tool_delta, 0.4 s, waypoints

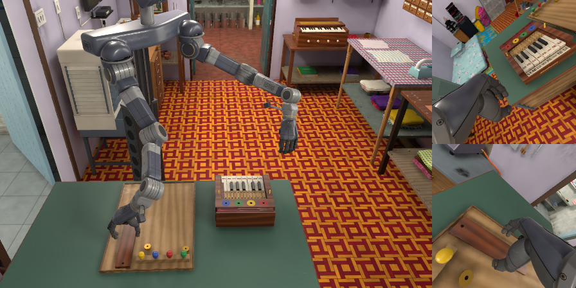R -337 1014 886, 0 100 0, -100 0 -5, 64, tips 15 7 125, 23 86 125, 6 86 125, -10 41 66, -22 39 60. L 292 899 1282, -7 99 12, 3 -12 99, 20, tips 15 -29 124, 21 -64 125, 4 -64 126, -12 -65 122, -28 -67 109. Base. Camera 1890, 0 56 83, 100 0 0

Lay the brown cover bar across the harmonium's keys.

R500501529500500500499t500501500i500499500m500500500r500500500l500500499 L500500500500500500499t500499500i500500500m500499499r500500500l500500500 B500500500
